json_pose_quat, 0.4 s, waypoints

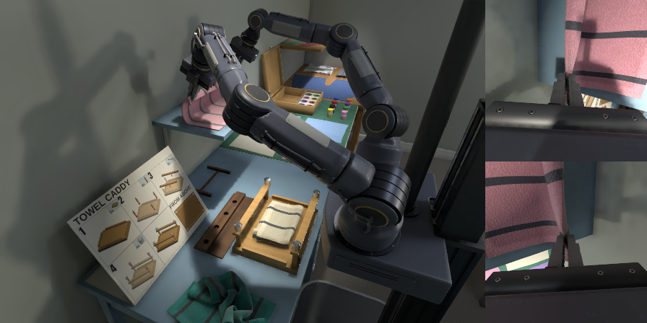R 675 -360 440, 47 0 -88, 88 0 47, 5. L 675 -35 440, 46 -18 -87, -88 1 -47, 4. Base. Camera 125 781 794, 34 -77 -54, -91 -41 0
{"right": {"position": [0.675, -0.360, 0.440], "rotation": [0.174, 0.684, 0.687, 0.172], "gripper": 0.005}, "left": {"position": [0.675, -0.035, 0.440], "rotation": [0.112, -0.664, 0.702, -0.230], "gripper": 0.004}, "base": [0.000, 0.000, 0.000]}

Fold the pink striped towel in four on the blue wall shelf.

{"right": {"position": [0.680, -0.360, 0.434], "rotation": [0.175, 0.684, 0.687, 0.172], "gripper": 0.007}, "left": {"position": [0.680, -0.036, 0.435], "rotation": [0.112, -0.664, 0.702, -0.231], "gripper": 0.001}}
